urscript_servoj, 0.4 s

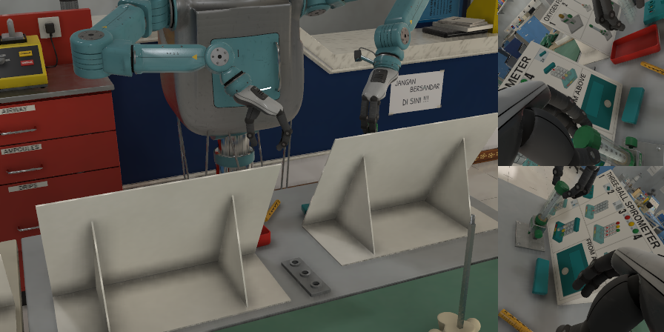R joints 83 43 -89 117 59 -55 33, 453 -78 187, 0 0 -100, 67 74 0, 48, tips 15 15 124, 24 78 126, 7 78 125. L joints 122 49 -137 113 83 -24 21, 479 185 196, -1 0 -100, -69 72 0, 22, tips 14 -28 124, 23 -66 125, 4 -65 124. Torso joints 334. Base. Camera 1703 -603 684, -86 33 -38, 37 93 -3
servoj([1.4536, 0.7540, -1.5546, 2.0451, 1.0347, -0.9512, 0.5687]) # right
rq_move(127) # right
set_thumb([0.015, 0.015, 0.124]) # right
set_index([0.024, 0.078, 0.126]) # right
set_middle([0.007, 0.078, 0.125]) # right
servoj([2.1348, 0.8513, -2.3882, 1.9780, 1.4459, -0.4106, 0.3593]) # left
rq_move(196) # left
set_thumb([0.014, -0.028, 0.124]) # left
set_index([0.023, -0.066, 0.125]) # left
set_middle([0.004, -0.065, 0.124]) # left
set_torso([0.334])
set_base([0.000, 0.000, 0.0000])

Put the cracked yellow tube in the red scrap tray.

servoj([1.4571, 0.7559, -1.5524, 2.0489, 1.0378, -0.9539, 0.5691]) # right
set_index([0.024, 0.079, 0.125]) # right
servoj([1.8700, 0.9021, -2.0357, 1.7604, 2.0705, -0.6985, -0.7301]) # left
rq_move(236) # left
set_thumb([0.020, -0.070, 0.104]) # left
set_index([0.020, -0.042, 0.116]) # left
set_middle([0.005, -0.047, 0.116]) # left
set_torso([0.333])
